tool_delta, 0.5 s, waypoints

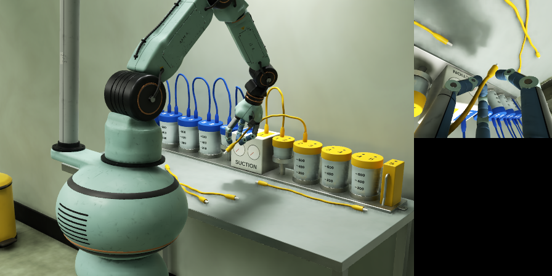R 109 527 1866, -27 93 24, -84 -35 42, 20, tips 0 -10 147, 30 17 146, -8 5 147. Base. Camera 676, 0 27 96, 100 0 0

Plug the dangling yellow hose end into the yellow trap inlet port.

R502502507497503500500t500500500i500500500m500500500
